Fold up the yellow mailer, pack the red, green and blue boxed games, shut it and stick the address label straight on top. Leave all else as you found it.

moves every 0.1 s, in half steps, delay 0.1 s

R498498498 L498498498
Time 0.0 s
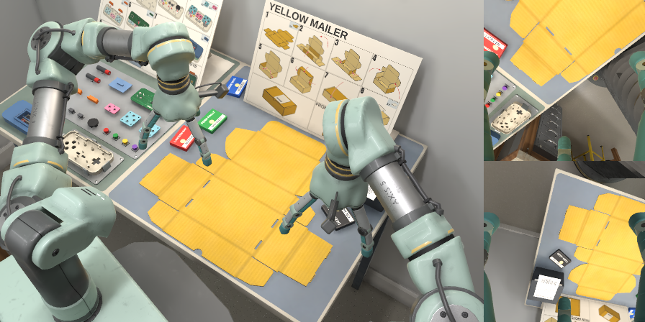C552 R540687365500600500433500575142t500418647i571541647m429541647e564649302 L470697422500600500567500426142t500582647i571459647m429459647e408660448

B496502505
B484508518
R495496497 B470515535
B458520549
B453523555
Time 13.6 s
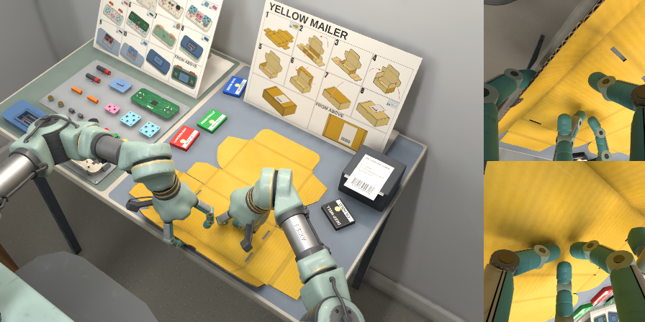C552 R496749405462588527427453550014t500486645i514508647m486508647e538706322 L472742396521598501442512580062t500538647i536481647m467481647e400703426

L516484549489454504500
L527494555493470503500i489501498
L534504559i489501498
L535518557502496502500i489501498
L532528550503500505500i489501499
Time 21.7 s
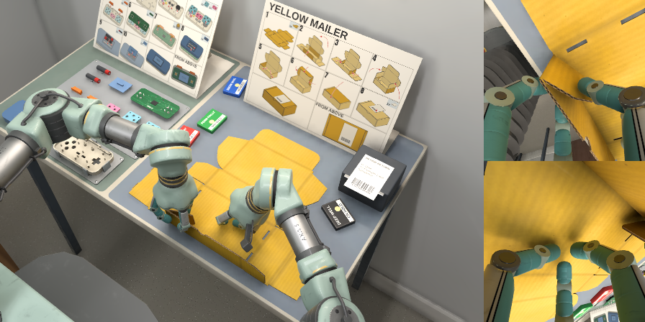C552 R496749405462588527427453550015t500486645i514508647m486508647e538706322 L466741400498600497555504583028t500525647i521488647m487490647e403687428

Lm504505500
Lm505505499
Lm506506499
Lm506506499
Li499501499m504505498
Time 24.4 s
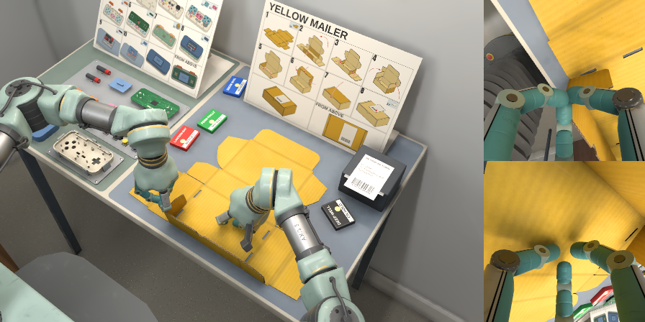C552 R496749405462588527427453550015t500486645i514508647m486508647e538706322 L455734409498600497555503584002t500513640i506498637m492495639e390682432

L502470539477426503500t500513504i517489507e483520502
L501480541472412504500
L501484543472410504500
L503486544473408502500t500501500
L513496554477410501500m499500500
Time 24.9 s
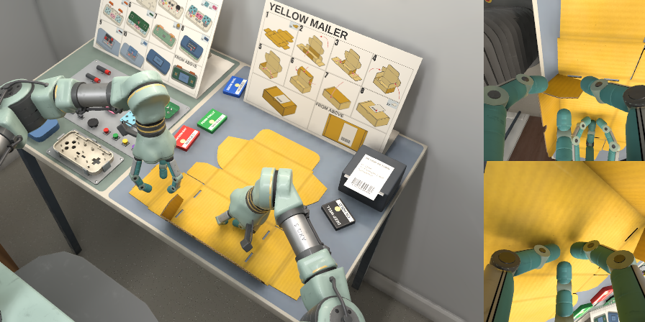C552 R496749405462588527427453550015t500486645i514508647m486508647e538706322 L455728417503598479500521598042t500529646i525485646m475485647e386684432

L529512572487410503500
L550530593497410505500
L567546607505412507500
Rt500478507 L568556603509420506500
L556562584509436504500
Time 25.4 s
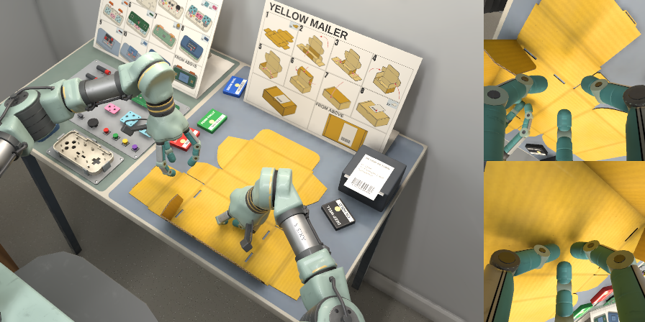C552 R496749405462588527427453550015t500486645i514508647m486508647e538706322 L465733435515597479437526573043t500530646i526485647m474485647e388691432

L535552555508458502500
L516532528506478501500
hold
hold
hold
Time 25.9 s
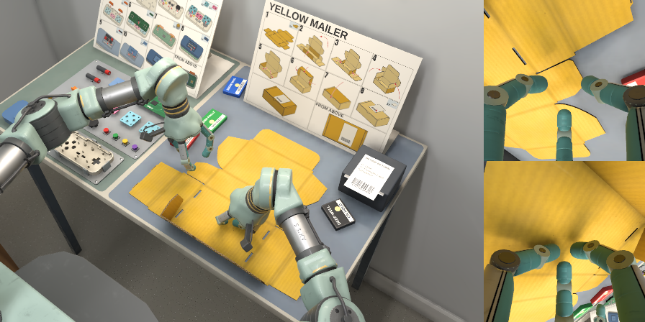C552 R496749405462588527427453550015t500486645i514508647m486508647e538706322 L471741445518598487420522556043t500530646i526485647m474485647e395695429

L500524498
Rt500478508 L503546497
L503552495
L503538497
L501520496
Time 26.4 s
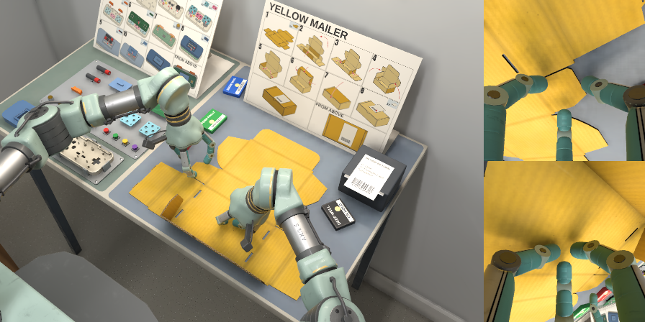C552 R496749405462588527427453550015t500486646i514508647m486508647e538706322 L472748445518598487420522556043t500530646i526485647m474485647e395699429

L503508497
Rt500478507 L508504493t500502501
L512504490498500500500
L512504490
L512506490t500502501
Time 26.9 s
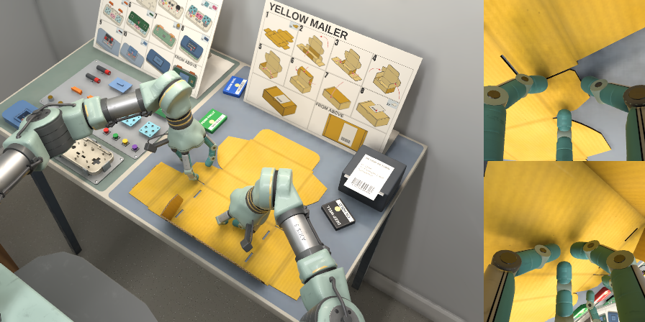C552 R496749405462588528427453550015t500486646i514508647m486508647e538706322 L473749444518598488420522556043t500529646i526485647m474485647e396700428

L510506490
Rt500478506 L510506492
L508504493
L505504495
L503498495
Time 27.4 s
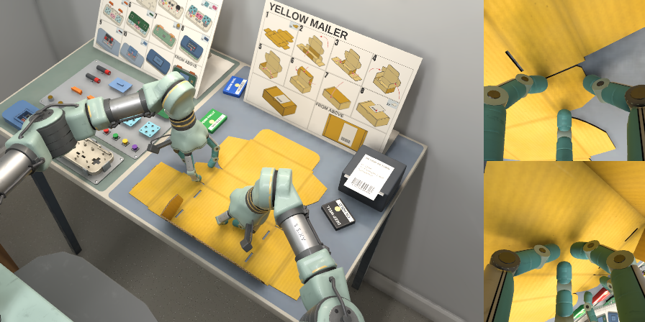C552 R496749405462588527427453550015t500486645i514508647m486508647e538706322 L474749443518598488420521556045t500532647i526485647m474485647e398700428

L503492495t500498500
L503486495498500498500
L501480496497500495500
L503472497t500497500
L505468495497500495500t500496499
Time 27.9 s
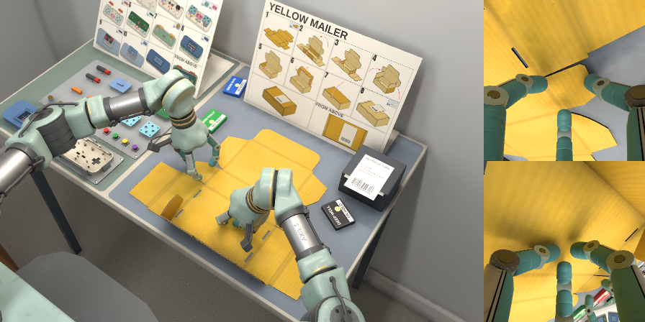C552 R496749405462588527427453550015t500486645i514508647m486508647e538706322 L475747442519597487420523556045t500533647i526485647m474485647e398699428

Rt500478508 L510464492495500495500t500495499
L515462487495500493500e511492498
L522460482495500493500t500494498e517494496
L527462479495502493500t500493498
L522476482t500492498
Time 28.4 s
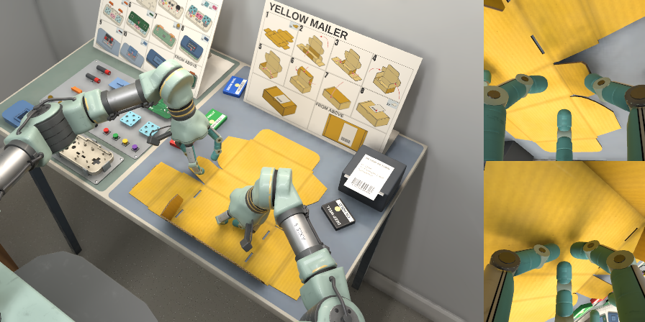C552 R496749405462588527427453550015t500486645i514508647m486508647e538705322 L477739441523596484421528555046t500534648i526485647m474485647e398697428

L515490489t500492498
L508500493498500498500t500492498
Rt500479507
hold
hold
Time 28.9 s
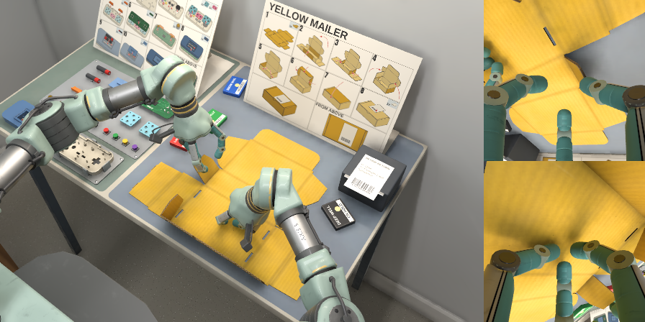C552 R496749405462588527427453550015t500486645i514508647m486508647e538706322 L479735439524596484422529555042t500527645i526485647m474485647e400695428

L503508497t500498500
Lt500499501
L502506498497500497500t500500501
L501496506493500492500t500501501
L499488516490500488500t500502501
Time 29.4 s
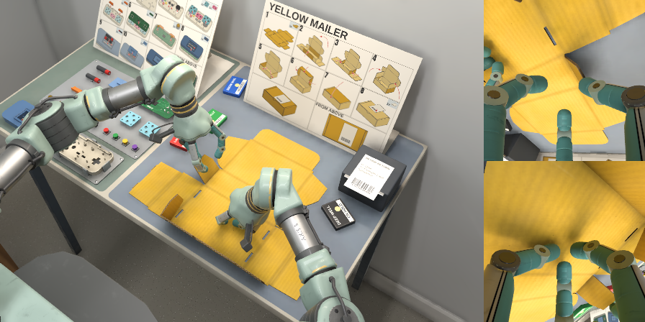C552 R496749405462588527427453550015t500486645i514508647m486508647e538706322 L479735439525595483422530555041t500527646i526485647m474485647e400695428

L487494524492500488500
L472506527t500502501
L459532528t500502500
L457552530
L467566521
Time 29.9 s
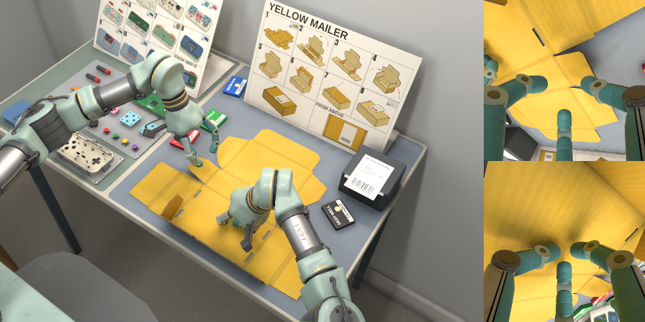C552 R496749405462588527427453550015t500486645i514508647m486508647e538706322 L475737444530593479424537554043t500529647i526485647m474485647e395697429

L479564514
L496544501
L508520493500500500500
L522504484
Rt500478507 L531494478
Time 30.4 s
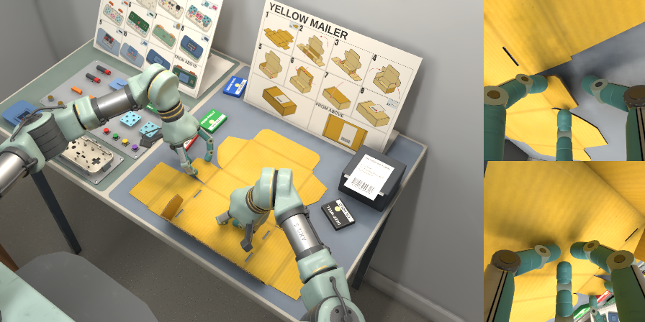C552 R496749405462588527427453550014t500486645i514508647m486508647e538706322 L472748446530593479424537553044t500530647i526485647m474485647e392704428

L539474472
L541452470
L548446465500494500500
L553456464500488500500
L552474468500476500500
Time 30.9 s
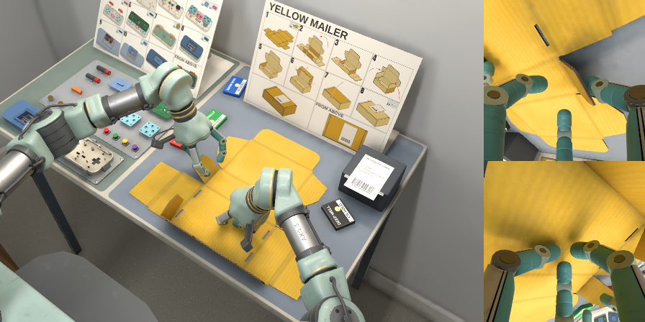C552 R496749405462588527427453550015t500486645i514508647m486508647e538706322 L482741440531593479423537552044t500531647i526485647m474485647e398701427

L547488473500464500500
L542502478500456500500
L539510482500454498500t500498500
L534520485500454498500
Rt500477507 L529524488500454498500
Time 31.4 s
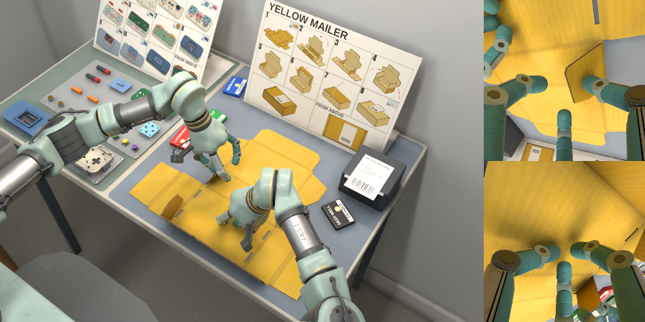C552 R496749405462588527427453550015t500486645i514508647m486508647e538706322 L492740435535593489411537528044t500531647i526485647m474485647e405702425

L525534489498460500500e516526485
L520538492498470500500
L511530494500482500500t500499499
L505516497
hold
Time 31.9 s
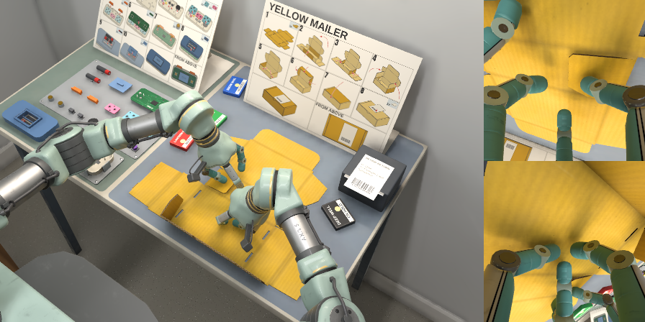C552 R496749405462588528427453550015t500486645i514508647m486508647e538706322 L496746434537593498407537505043t500528646i526485647m474485647e408708422

L500502500500504500500t500501501
L487482503500520500500
L473460511500540500500t500502502
L457454517498558498500t500502501
L448458522498564500500
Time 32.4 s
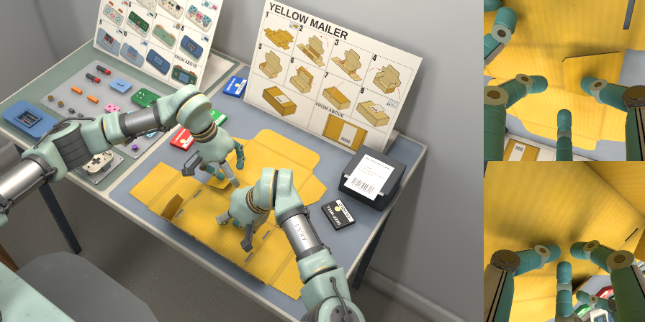C552 R496749405462588527427453550015t500486645i514508647m486508647e538706322 L494743434536593493409536519043t500529647i526485647m474485647e407706423

L455448519498556500500
L458430515500542500500
L432438510503526505500
L396462508506514510500
L368484506508508512500
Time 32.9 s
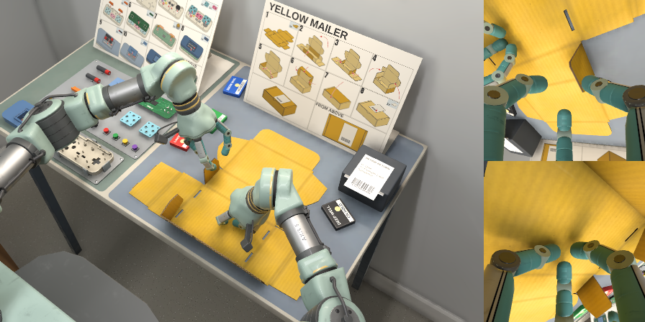C552 R496749405462588527427453550015t500486645i514508647m486508647e538706322 L482731438530594482420535549044t500530647i526485647m474485647e400694428

L360490504507506514500
L360494504507506514500
L366498504507506514500
L395514504506506511500
L430536501
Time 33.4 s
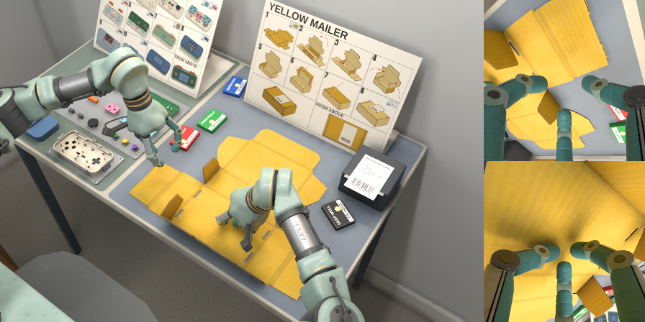C552 R496749405462588527427453550015t500486645i514508647m486508647e538706322 L451729439521597487420525555044t500530647i526485647m474485647e375691433

L467560501
L490568500
L500550500
hold
L500504500
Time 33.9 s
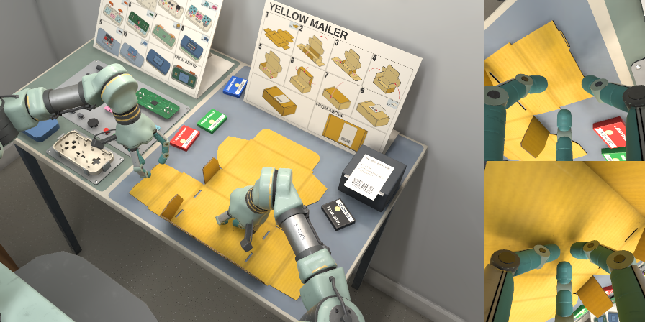C552 R496749405462588527427453550015t500486645i514508647m486508647e538705322 L444741439518597487420522556044t500530647i526485647m474485647e366697432

Rt500478507
hold
L500502498
L500522498
L502544498
L502548498
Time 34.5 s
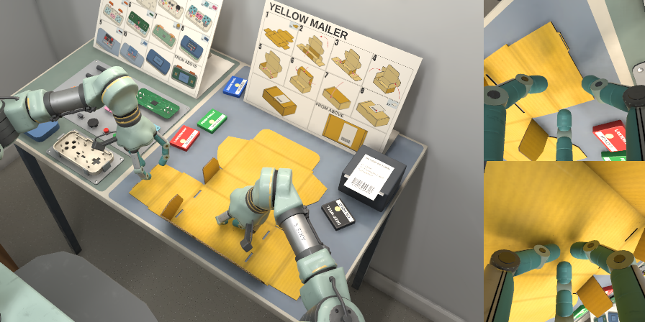C552 R496749405462588527427453550015t500486645i514508647m486508647e538705322 L444744439518597487420522556044t500530647i526485647m474485647e366698432

L503538497
L503520497
L503508497
L508506493t500501500
L512506490
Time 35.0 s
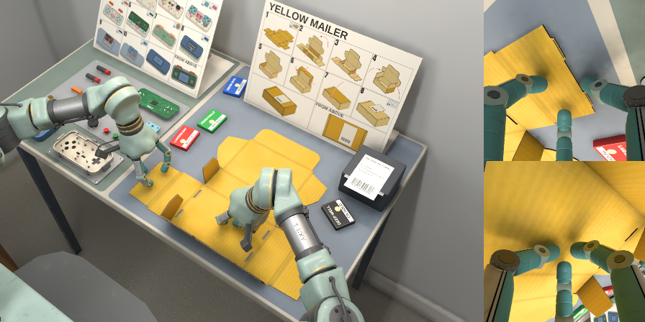C552 R496749405462588528427453550015t500486645i514508647m486508647e538706322 L445749439518598488420522556043t500529646i526485647m474485647e366701431

L515506489
L513504488
L511504488t500502501
L510504490
Lt500501501
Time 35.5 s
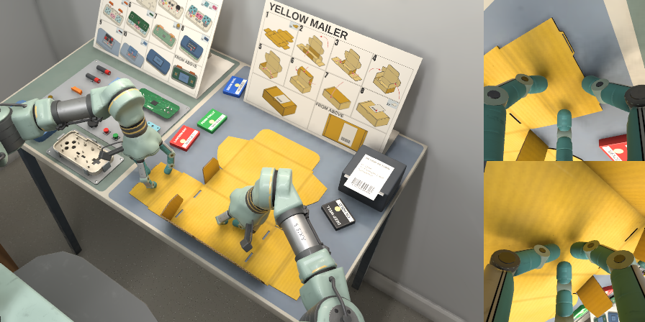C552 R496749405462588527427453550015t500486645i514508647m486508647e538706322 L447749438518598488420522556044t500531646i526485647m474485647e368702431

Rt500479507 L506502493
L503498495t500498501
L503492495
L501486494497500497500t500497500
L503480497t500497500
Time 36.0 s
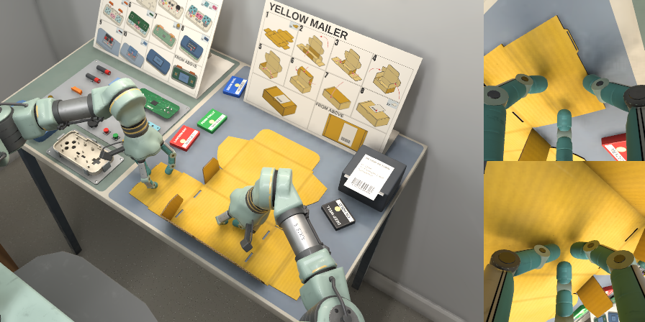C552 R496749405462588527427453550015t500486645i514508647m486508647e538705322 L448748437518598488420522556045t500532648i526485647m474485647e369701431

L503472497497500495500t500496499
L505468495497500495500
L510466492497500495500t500495498
L515464489497500495500t500494498
L519462486495502493500t500493498
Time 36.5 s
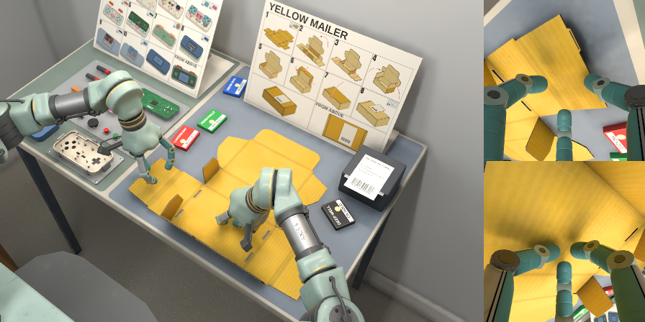C552 R496749405462588527427453550015t500486645i514508647m486508647e538705322 L448743437521597486421525555046t500534648i526485647m474485647e369699431

L525462481495502493500e520500500
L532464476493502492500t500490497e527504500
L536470475493500492500t500489497e529504500
L529480480
Lt500489497
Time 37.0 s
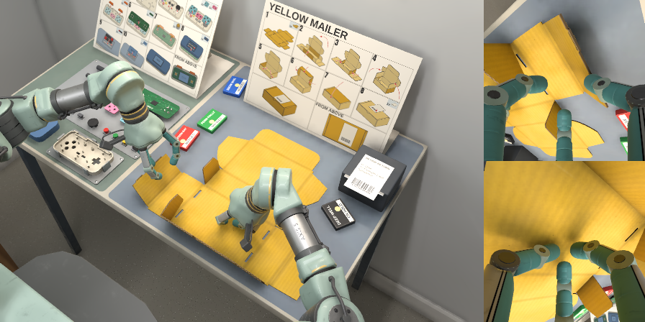C552 R496749405462588527427453550015t500486645i514508647m486508647e538705322 L453734433525595483422530554045t500531647i526485647m474485647e372698432

L510504492
Lt500497500
Lt500500501
Lt500503502
Lt500505502
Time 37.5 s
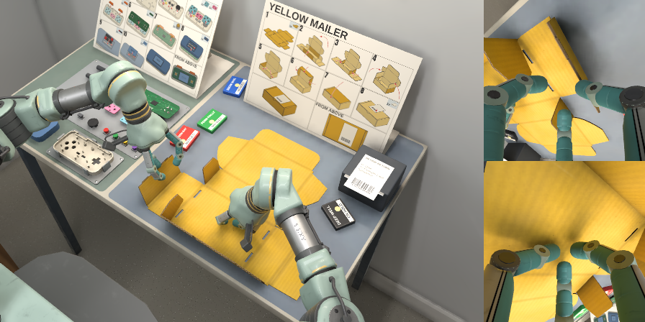C552 R496749405462588527427453550015t500486645i514508647m486508647e538706322 L455734432526595482422531554038t500522644i526485647m474485647e373698432

Lt500506503
Lt500506503
Lt500506503
Lt500505502
Rt500480508 Lt500504501
